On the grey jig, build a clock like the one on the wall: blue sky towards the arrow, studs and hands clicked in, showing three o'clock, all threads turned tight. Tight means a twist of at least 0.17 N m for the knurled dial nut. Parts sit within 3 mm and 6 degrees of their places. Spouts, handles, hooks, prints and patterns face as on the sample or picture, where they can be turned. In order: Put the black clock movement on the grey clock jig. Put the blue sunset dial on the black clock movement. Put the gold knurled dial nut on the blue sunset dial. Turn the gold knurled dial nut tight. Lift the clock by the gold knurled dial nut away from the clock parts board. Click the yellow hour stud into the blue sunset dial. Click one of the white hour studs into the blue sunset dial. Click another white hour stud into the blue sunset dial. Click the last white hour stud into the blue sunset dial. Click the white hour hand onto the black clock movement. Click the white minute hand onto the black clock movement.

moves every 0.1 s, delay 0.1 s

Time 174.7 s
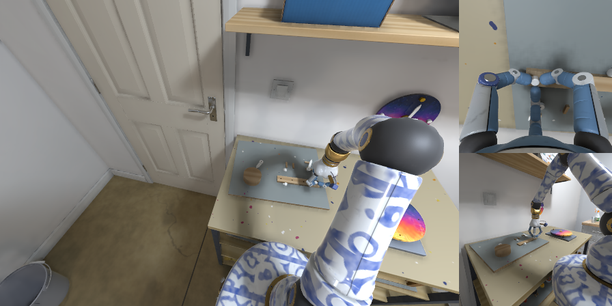C548 R596663354500600501418500557013t500486633i513508633m487507633e567550298

Rt500499500i495497500m501500500
Rt500503497i495497496m505497496
Rt500511492i486492487m514492488
Rt500517487i480488479m521488480
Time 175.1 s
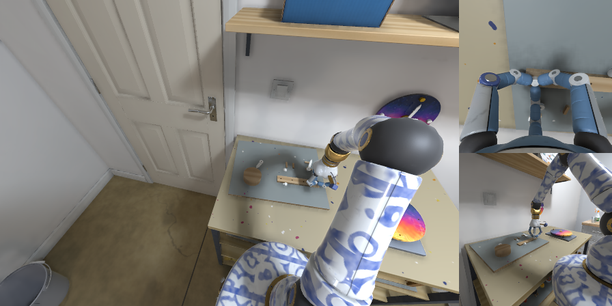C548 R596663354500600501418500557009t500487632i510506632m488506632e567550298

Rt500513491i484490485m517490486
R500499500
R500493500
R500484500e494494495
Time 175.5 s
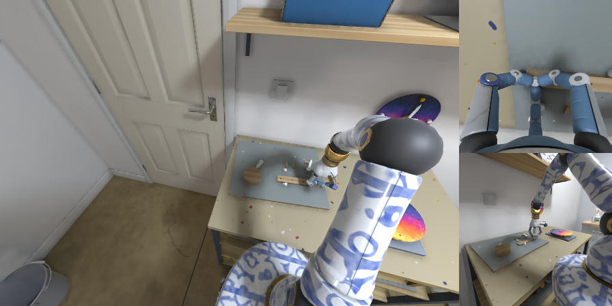C548 R596662354500600501418500557009t500487632i510506632m489507632e567549298

R503471498e493489490
R508463496e495488484
R522467489t500514490i482490484m518489485e502491484
R536477481t500515488i480488481m520488482
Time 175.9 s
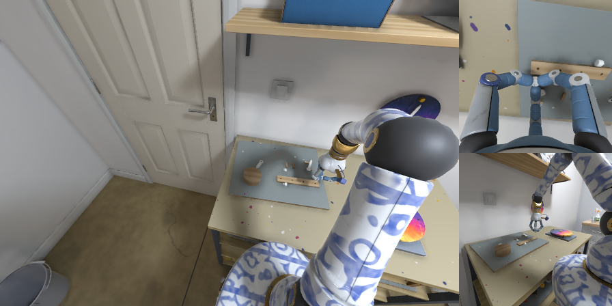C548 R601649352500600501418500557009t500487632i510506632m489507632e566545292

R544488477t500517487i478487478m522487479
R547496476
R547500475
R547500475
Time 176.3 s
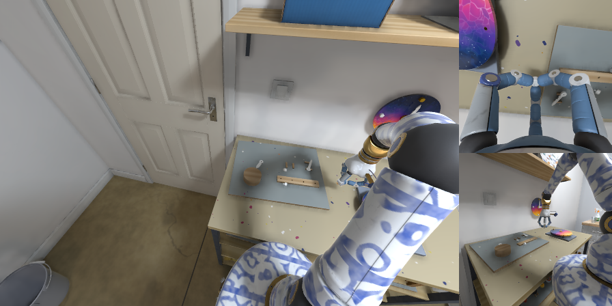C548 R621646341500600501418499557009t500487632i510506632m489507632e573545288

R547500475
R547500475
R547500475500500500500
R547500475t500516488i480488480m520487481
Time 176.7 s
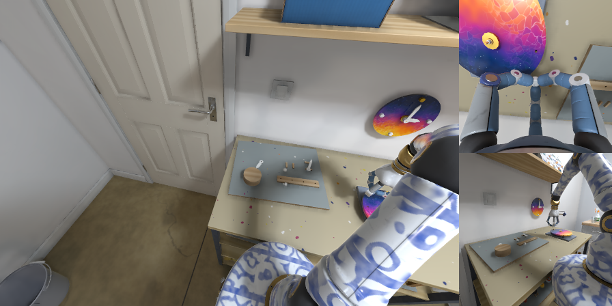C548 R642645330499600501418499557009t500487632i510506632m489507632e584549285

R547500476t500513491i484490485m517489486
R547501475i482489484m518489485
R547501475t500515489i480488481m520488482
R545503476t500517487i478487478m522486479
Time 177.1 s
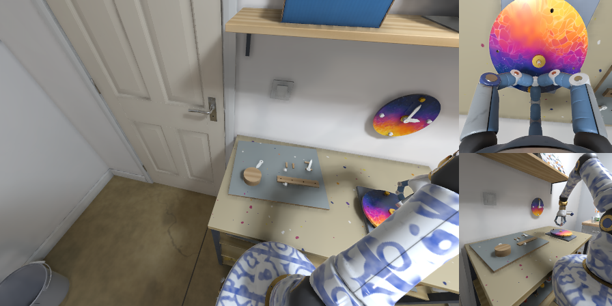C548 R663646319499600501418499557009t500487632i510506632m489507632e596557283

R538508480t500518486i478487477m522486477
R529514485
R516515492
R505513498
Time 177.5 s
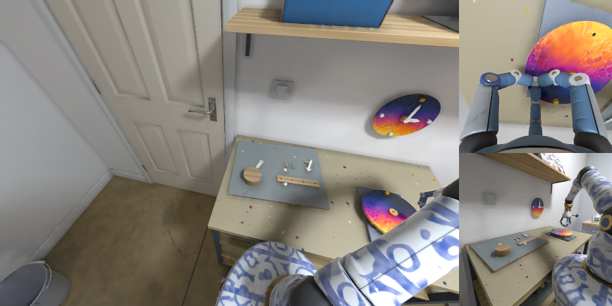C548 R676651312499600501418499557009t500487632i510506632m489507632e605565281

R499508500
R499503500499500500500
hold
hold
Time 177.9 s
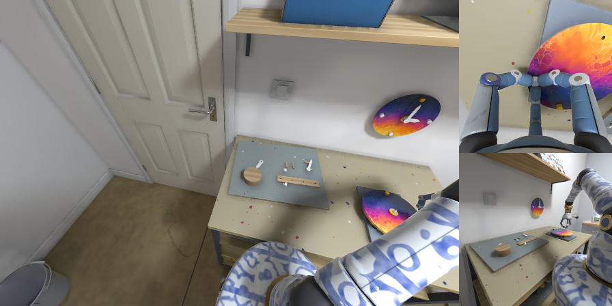C548 R676653312499600500418499557009t500487632i510506632m489507632e605566281

hold
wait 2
R499501500
R499503500
R500504500501500499500
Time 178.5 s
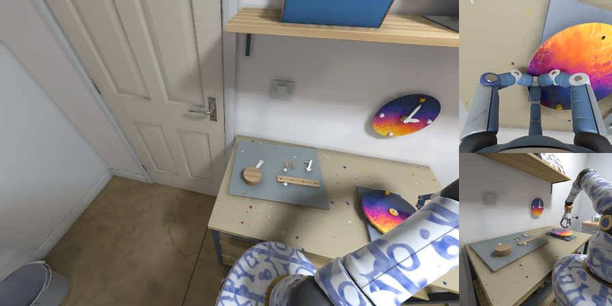C548 R675654312499600500418499557009t500487632i510506632m489507632e605566282

R500505499
R499505499
R500505500
R500503501
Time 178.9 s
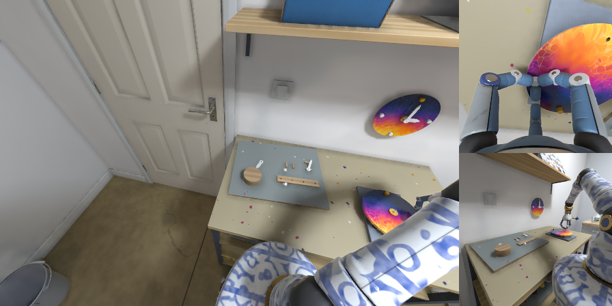C548 R676656311500600501418500557009t500487632i510506632m489507632e605566281

R500502500
R500502500
R500503500
R500503500
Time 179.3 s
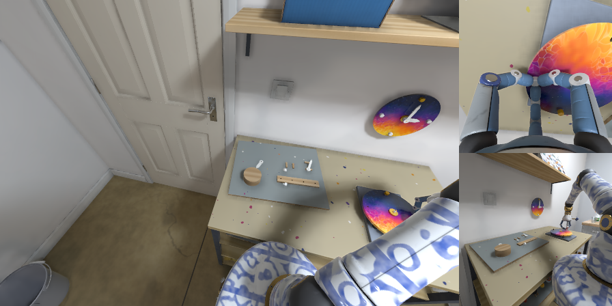C548 R676657312500600501418500557009t500487632i510506632m489507632e606566282

R500502500
R500502500
R500502500
R499503500
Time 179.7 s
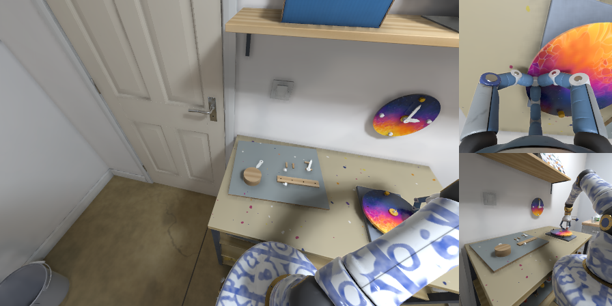C548 R676658312500600501418500557009t500487632i510506632m489507632e606567282

R499504500
R500505500
R500506500
R500506500
hold
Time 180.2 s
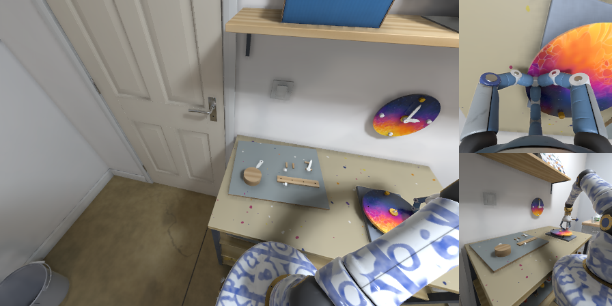C548 R676658312500600501418500557009t500487632i511506632m489507632e606567282

hold
R500503500t500511493i485491488m515490488
R500500500500500500500t500502499i497498498m503498498
R500500500t500499500i501500500m499500500
R500500500t500498500i501501500m499501500
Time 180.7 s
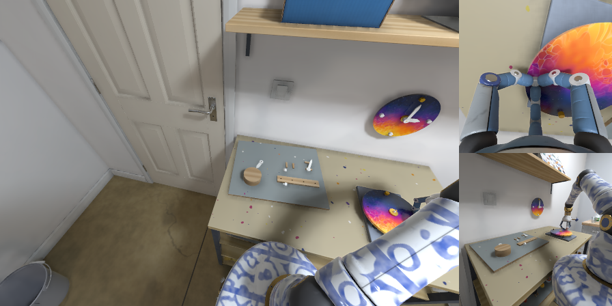C548 R676658312500600501418500557011t500486632i511507633m488507632e606566282

Rt500498500i501501500m498501500
Rt500498500i501501500
R501498500t500498500i502501500m498501500
R501490500t500495500i506503499m495503500e497497502
R497482501e493492502
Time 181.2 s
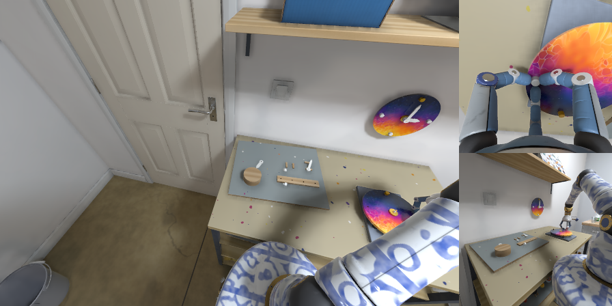C548 R676656311500600501418500557018t500482632i514508632m485509632e605566282

R483480506500499500500i504502500
R469483511500497500500m499501501
R458489516500496500500
R453495517500496500500
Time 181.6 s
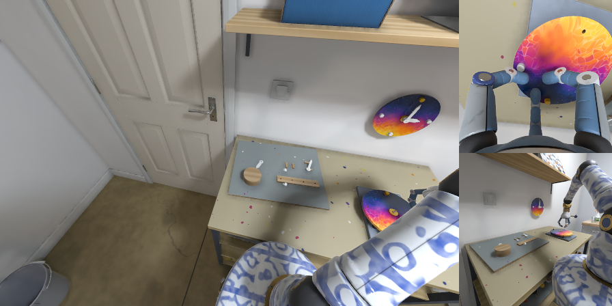C548 R664649316501600501416500554025t500479632i518510632m482511633e596556282

R452499518500495501500
R452500518499495501500
R453499517499496501500
R452499517500496501500
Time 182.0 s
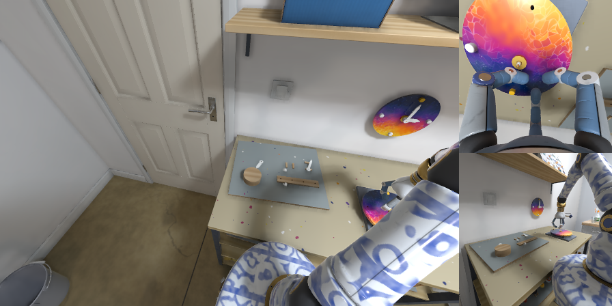C548 R642649324501600501412500548025t500479632i518510632m482511633e584548283

R452500518500495501500
R453500518500495500500
R453500518500496500500
R452499518500496501500
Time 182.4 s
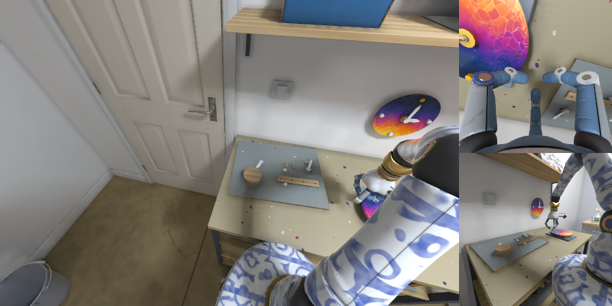C548 R621649332501600501409501541025t500479632i518510632m482511633e573543283

R453499518499495501500
R453500517499495501500
R452500518500496501500
R452500518500496501500
